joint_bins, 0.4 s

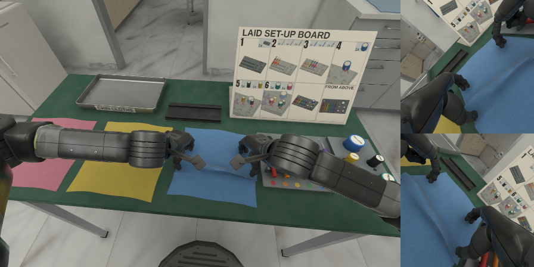R joints 47 42 -61 132 30 -88 58, 391 -108 20, 0 0 -100, 97 26 0, 66, tips 15 6 124, 24 87 126, 6 87 125, -10 40 66, -22 39 59. L joints 73 44 -91 132 32 -79 78, 389 92 15, 2 0 -100, -97 25 -2, 59, tips 15 -12 124, 23 -86 125, 6 -86 125, -10 -40 65, -21 -39 59. Torso joints 281. Base. Head 6 49. Camera 94 7 515, 62 6 -78, 10 -100 -1

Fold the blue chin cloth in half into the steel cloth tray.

128 128 128 128 128 128 128 176 128 128 128 128 128 128 128 128 128 128 128 128 128 128 128 128 128 128 128 128 128 128 195 128 131 127 128 128 128 128 128 128 128 128 128 128 128 128 128 128 128 128 128 128
